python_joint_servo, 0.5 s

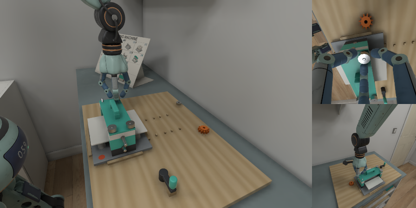R joints -5 20 121 -1 35 47, 403 36 971, -1 0 -100, 75 -66 0, 31, tips 0 -24 147, 20 12 147, -20 12 147. Torso joints 313. Base. Camera 308 -504 1237, 37 79 -49, 91 -41 3
arm.servo_j([-0.090, 0.346, 2.108, -0.020, 0.613, 0.828])
arm.gripper.move(0.031)
arm.move_thumb(0.000, -0.024, 0.147)
arm.move_index(0.020, 0.012, 0.147)
arm.move_middle(-0.020, 0.012, 0.147)
torso.move(0.313)
base.move(0.000, 0.000, 0.000)

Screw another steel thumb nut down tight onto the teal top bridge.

arm.servo_j([-0.088, 0.346, 2.108, -0.014, 0.613, -0.279])
arm.move_thumb(0.000, -0.023, 0.147)
